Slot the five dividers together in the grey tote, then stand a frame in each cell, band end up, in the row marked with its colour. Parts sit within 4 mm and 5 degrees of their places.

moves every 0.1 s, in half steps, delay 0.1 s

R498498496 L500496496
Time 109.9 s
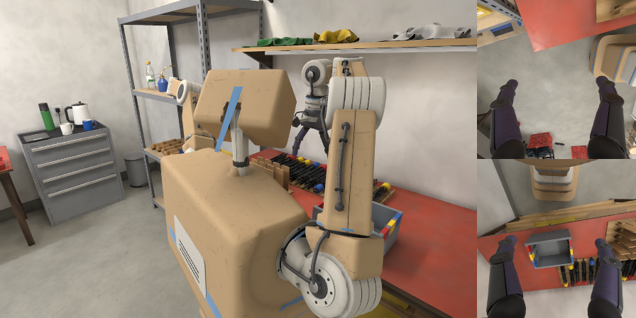C522 R550573424500600500449500586126t500426646i500574647e549522363 L440600556500600500551500414126t500575646i500426647e454535500

R498494496 L500492496
R498484496e512496512 L498482496e493492505
R498468494e516484517 L498468496e492478506
R500452494e520474517 L498452496e490466507
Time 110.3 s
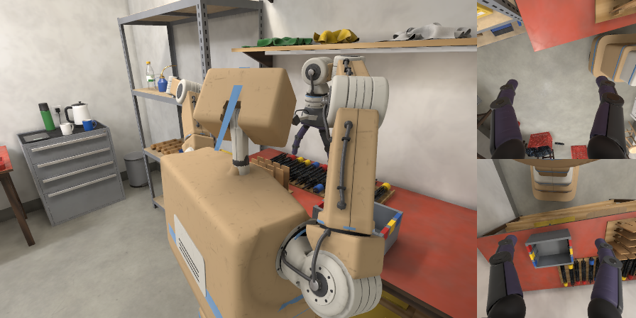C522 R550571424500600500449500586126t500426646i500574647e550522364 L440598556500600500551500414126t500575646i500426647e453535500

R500444496e519472514 L500444496e484464503
R500446496e512468508 L500444496e483462501
R498452496e503464507 L498450494e488464503
R498454496e500460504 L498452496e491464504
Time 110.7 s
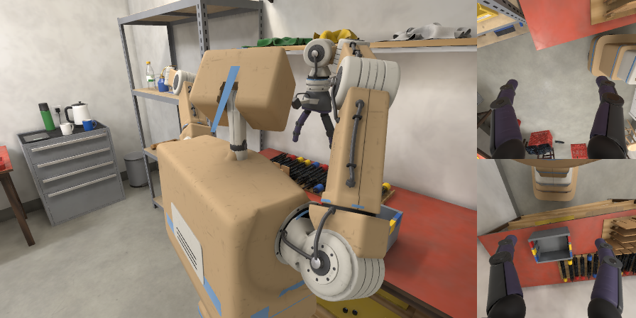C522 R550560424500600500449500586126t500426646i500574647e553515365 L441587557500600500551500414126t500575646i500426647e451526500

R498456496e498460505 L500454496e492466506
R498454496e496456502 L500452496e492464506
R500454496e497458503 L500454494e492466506
R500454496e497458503 L500454496e491466504
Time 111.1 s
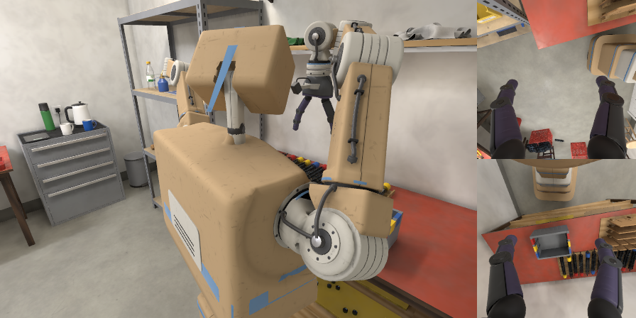C522 R550551424500600500449500586126t500426646i500574647e553506365 L440578557500600500551500414126t500575646i500426647e450518500

R500458496e496458502 L500456496e492468506
R498464496e493458503 L500462496e495470509
R498478496e492468506 L500476496e500480511
hold
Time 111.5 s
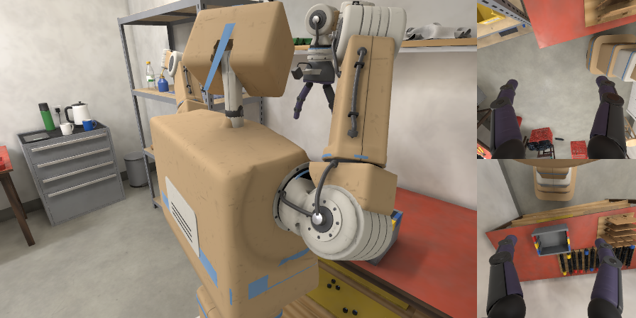C522 R550543424500600500449500586126t500426646i500574647e552496365 L441570557500600500551500414126t500575646i500426647e449511501

R500498496
hold
hold
hold
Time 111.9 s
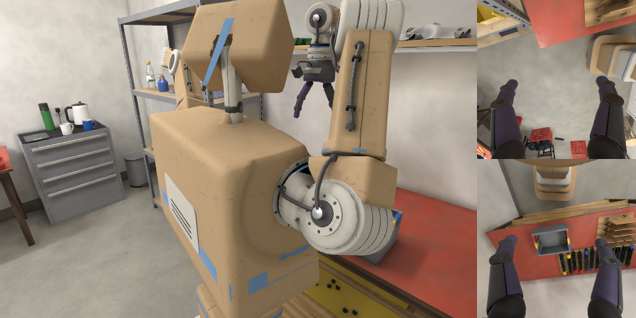C522 R550543424500600500449500586126t500426646i500574647e551494365 L441570557500600500551500414126t500575646i500426647e449509502

B499501496
B495502483
L498498494 B490505464
B485507448
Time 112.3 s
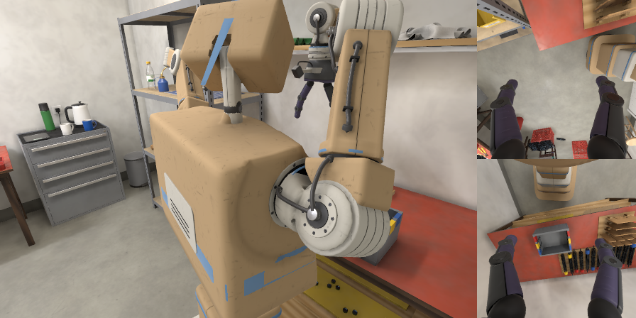C522 R550543422500600500452500588126t500426646i500574647e550494364 L445570558500600500548500413126t500575646i500426647e450509502

B483509441
B484509442
B486508450
B491504469
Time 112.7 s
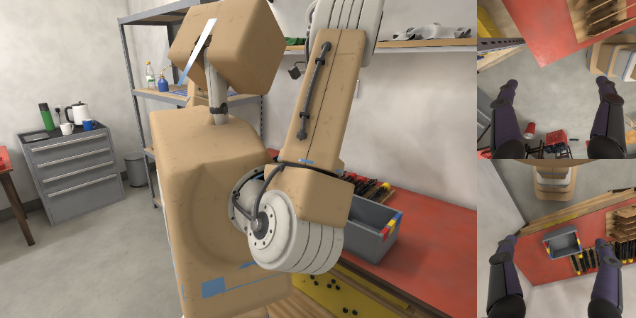C522 R548543412500600500466500594126t500426646i500574647e540494355 L466570563500600500534500406126t500575646i500426647e463509507

B496502484
B495501483
B490502467
B485504451
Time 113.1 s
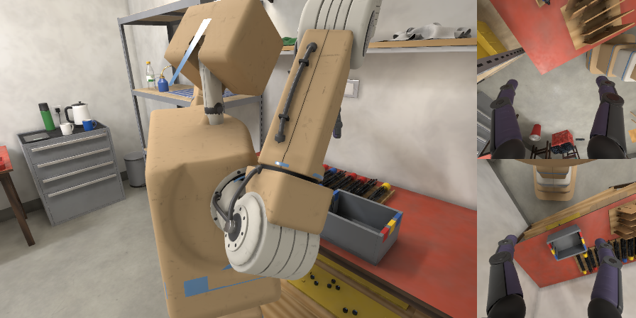C522 R548543408500600500472500596126t500426646i500574647e535494352 L476570565499600500528500404126t500575646i500426647e469509509

B482505441
B482505441
B485504450
B490503466
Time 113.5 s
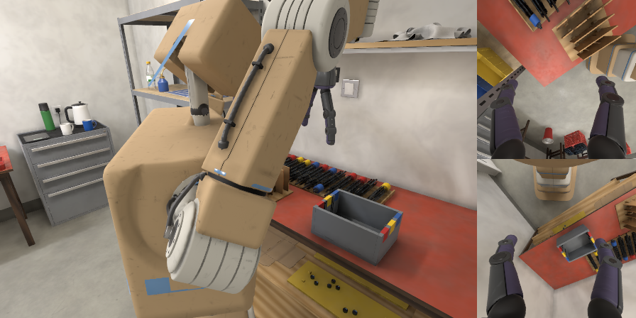C522 R544543397500600500488500599126t500426646i500574647e523494344 L497570563500600500512500401126t500575646i500426647e481509510

B495501482
B495500483
B490500470
B485500452
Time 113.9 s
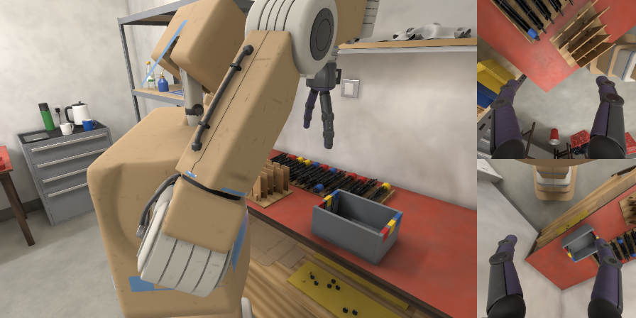C522 R543543393500600500495500600126t500426646i500574647e517494341 L507570562499600500505500400126t500575646i500426647e488509509

B482500442
B481501440
B483501446
B488500462
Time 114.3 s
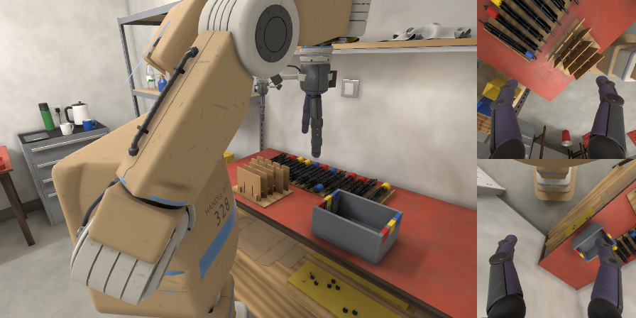C522 R536543381500600500511500599126t500426646i500574647e503494335 L527570554500600500489500401126t500575646i500426647e500509505

B494500481
B495499485
B492498473
B486497456
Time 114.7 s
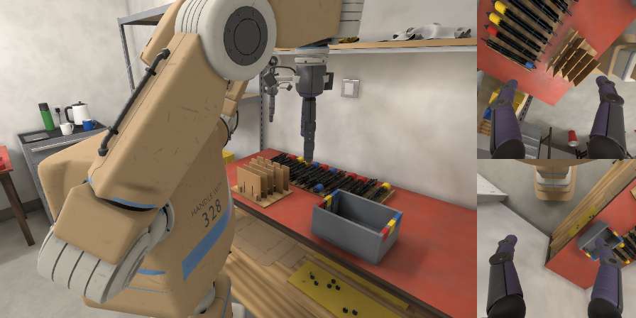C522 R533543377500600500517500598126t500426646i500574647e496494332 L537570550499600500483500402126t500575646i500426647e506509502

B482497443
B481496440
B484497448
B489498464
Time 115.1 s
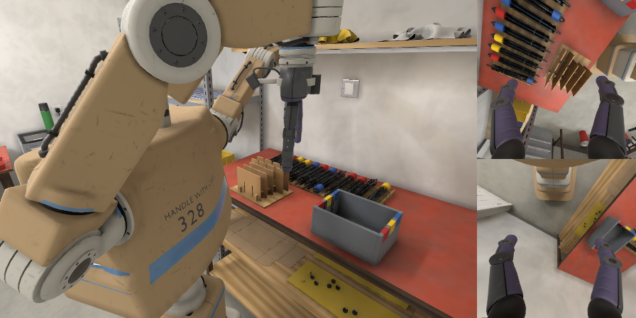C522 R524542366500600500532500595126t500426646i500574647e482494328 L554570536500600500468500405126t500575646i500426647e517509495

B495499481
B496498485
B492496472
B486494454
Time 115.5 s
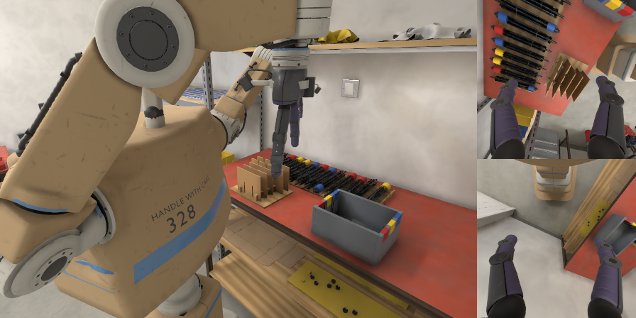C522 R521543362499600500539500592126t500426646i500574647e475494326 L562571529499600500461500408126t500575646i500426647e522510490

B483493443
B482492440
B485493447
B490495463
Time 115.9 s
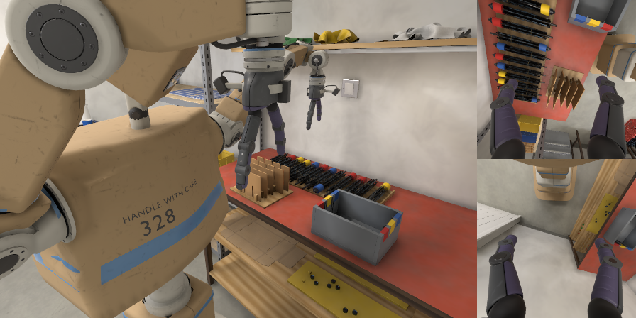C522 R508542351500600500553500585126t500426646i500574647e459494324 L575569510500600500447500415126t500575646i500426647e530509479

B495497481
L500500500 B496497484
B493495473
B488491455
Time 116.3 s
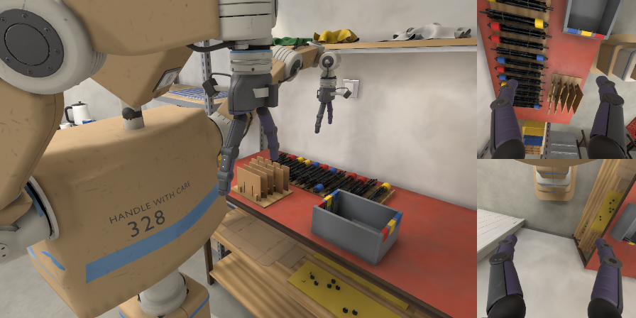C522 R505543347499600500558500581126t500426646i500574647e452494323 L582571501499600500442500419126t500575646i500426647e534510472

B485489444
B485489441
B487490447
B491493462
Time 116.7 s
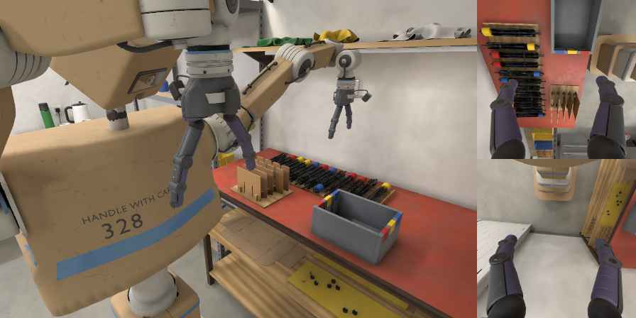C522 R490542338500600500570500571126t500426646i500574647e436494322 L591569478500600500430500429126t500575646i500426647e539509458

B495496482
hold
hold
hold
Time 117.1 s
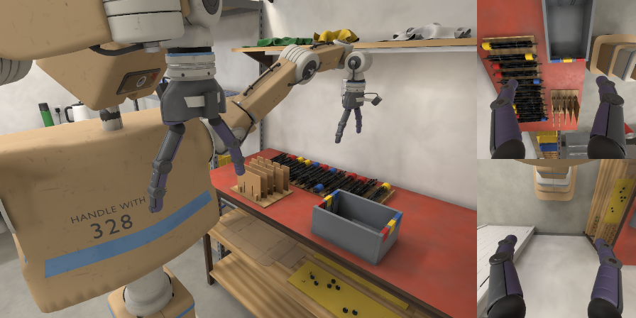C522 R486543336500600500573500568126t500426646i500574647e429494323 L593570471499600500427500432126t500575646i500426647e541510451

hold
hold
hold
hold
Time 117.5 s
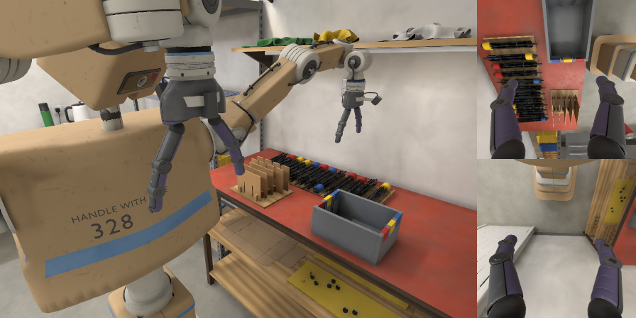C522 R486543336500600500573500568126t500426646i500574647e429494322 L593570471500600500427500432126t500575646i500426647e541509451

L493488505500496500500t500495500i500506500
L491482508503490501500t500488500i500512500
L483494520506480504500t500488500i500512500e494492500
L477512533508468509500t500490500i500511500e501496491
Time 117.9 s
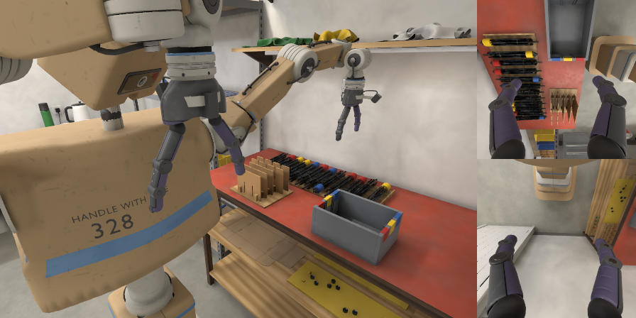C522 R486543336500600500573500568126t500426646i500574647e429494322 L593568472499600501430500429114t500566646i500435647e540509452

L472530551511454515500t500493500i500511500e505506502
L468538563511444517500t500495500i500511500
L465544571510438519500t500495500i500511500
L464544574509436522500t500494500i500511500
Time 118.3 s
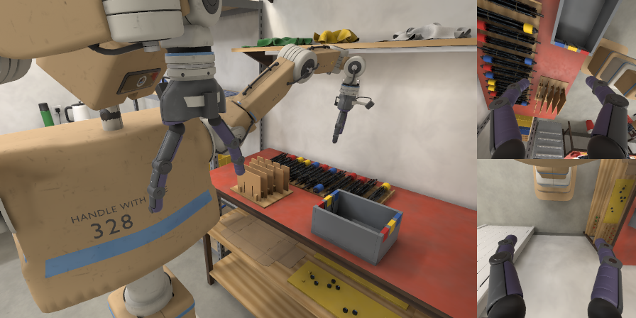C522 R486543336500600500573500568126t500426646i500574647e429494323 L587575483487599505458499409092t500557646i500448647e540509453

L464544574507436521500t500493500i500511500
L463544572503434518500t500492500i500511500
L461546571502430514500t500492500i500512500
L461548567502430510500t500492500i500512500
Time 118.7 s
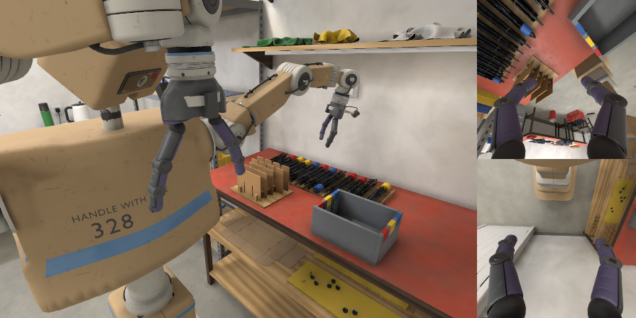C522 R486543336500600500573500568126t500426646i500574647e429494323 L580584498471596498503498400071t500548646i500461647e541521465

L461550562502430506500t500492500i500512500
L460550558503430501500t500493500i500513500
L459550557504430498500t500489500i500513500
L460548554507432495500t500488500i500512500
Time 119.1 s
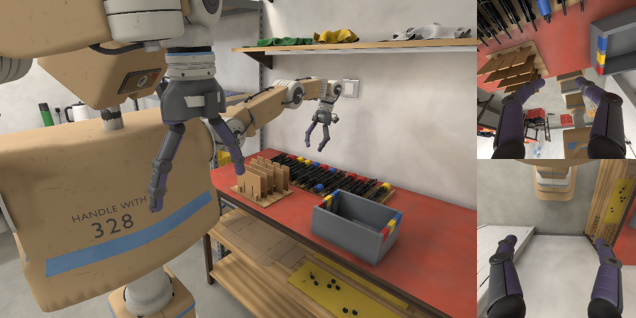C522 R486543336500600500573500568126t500426646i500574647e429494322 L573595510473595482551499414047t500538646i500475647e538534475

L459548552507430497500t500487500i500506500
L459546552507432497500t500487499i500505499
L463546550508434499500t500487500
L463542550510436498500t500493497i500514495
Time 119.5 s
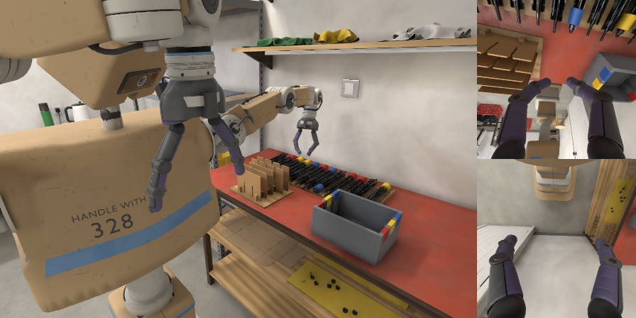C522 R486543336500600500573500568126t500426646i500574647e429494322 L566605521486596475586499449021t500522646i500484647e533540481

L457540548513434499500t500496500i500501500
L447534550514432498500t500492497i500510496
L437526552520430500500t500483494i500519490
L431518553522432501500t500499500i500501500
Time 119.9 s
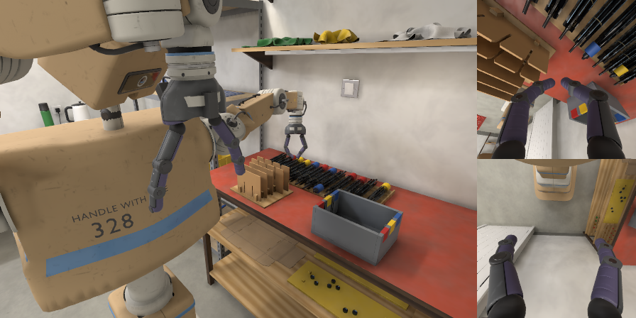C522 R486543336500600500573500568126t500426646i500574647e429494322 L558614532499598478600499494003t500513644i500492644e526542486

L424510552528436505500t500505503i500490504e459468515
L420504553529438507500e458472513
L419500549529438512500
L426496546528442514500
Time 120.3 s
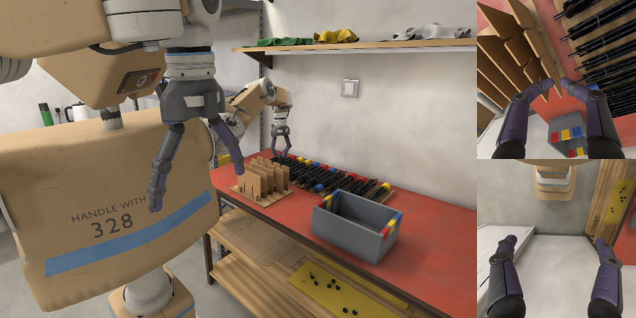C522 R486543336500600500573500568126t500426646i500574647e429494322 L543617543502600497592500539009t500514646i500488646e517535490

L438496539521454515500t500501500
L454498530516466513500
L476498515509480507500
L489496505
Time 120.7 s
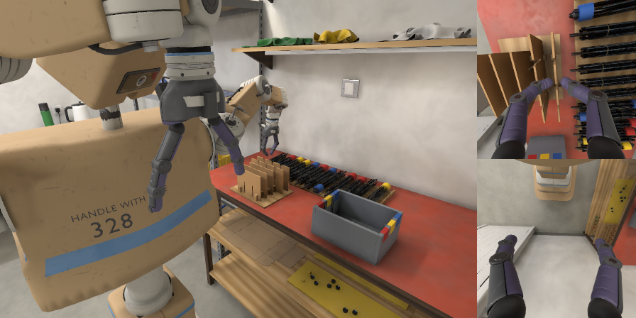C522 R486543336500600500573500568126t500426646i500574647e429494322 L532617551492599510576500565012t500515646i500486646e513533491

hold
hold
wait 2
L497496497
L496496495
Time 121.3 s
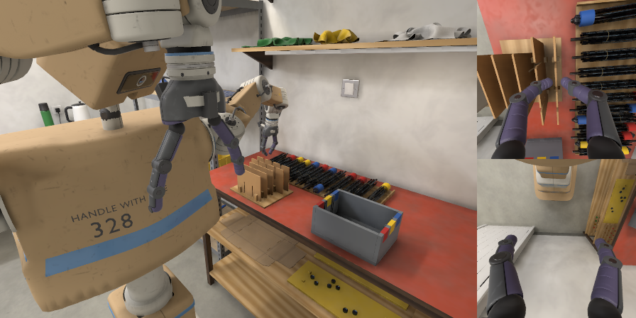C522 R486543336500600500573500568126t500426646i500574647e429494322 L531617552491599510575500566012t500515646i500486646e513533491

hold
hold
hold
L498514496
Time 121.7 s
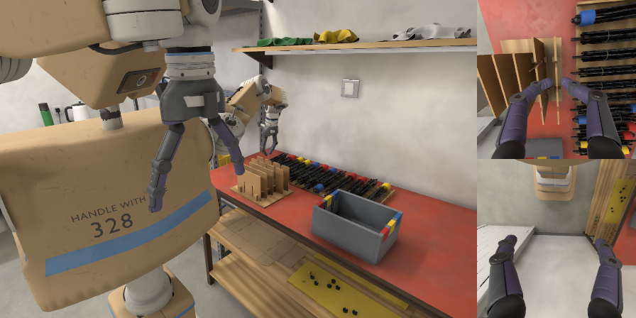C522 R486543336500600500573500568126t500426646i500574647e429494322 L531616551491599511575500566012t500515646i500486646e513533491

L498530496
L498536496
L497532497500500500500
L497528497
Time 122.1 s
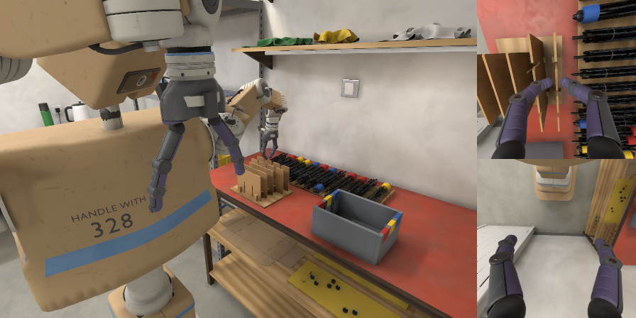C522 R486543336500600500573500568126t500426646i500574647e429494322 L531623551491599510575500566012t500515646i500486646e513536492

L497522497
L497512497
hold
hold
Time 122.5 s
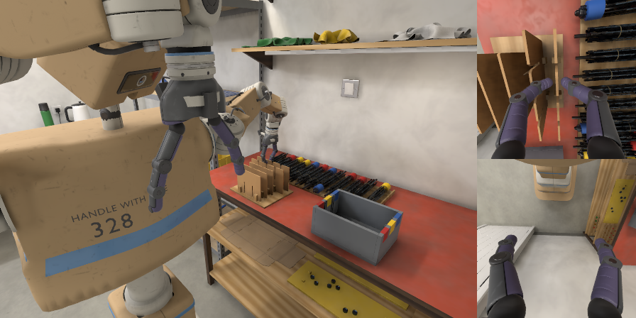C522 R486543336500600500573500568126t500426646i500574647e429494322 L531627551491599510575500566012t500515646i500486646e513539493

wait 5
Lt500495500i500504500
hold
L495498498t500495500
L496500500t500495500i500504500
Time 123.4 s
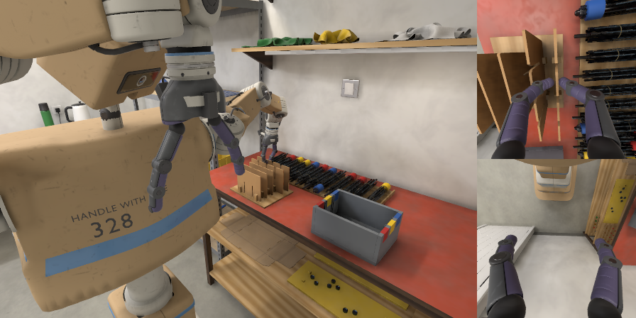C522 R486543336500600500573500568126t500426646i500574647e429494322 L531627551491599510575500566005t500511646i500489646e513539493

L497498499t500495500i500504500
Lt500498500i500501500
L497494497t500494497i500510496
L497490497t500487493i500520489
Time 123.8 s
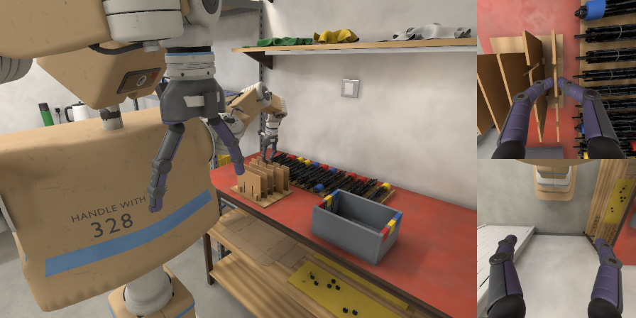C522 R486543336500600500573500568126t500426646i500574647e429494322 L531627551491599510575500566001t500508647i500490647e513539493

L497476497t500482490i500527484
L497458497
L498442496i500526485
L501434493
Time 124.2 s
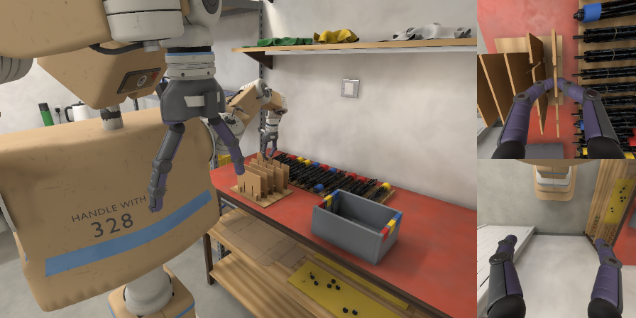C522 R486543336500600500573500568126t500426646i500574647e429494322 L531622551491599510575500566000t500506645i500492646e513536492

L507432486501500502500
L514432477503500503500
L529434460505500507500
L541436443508500508500
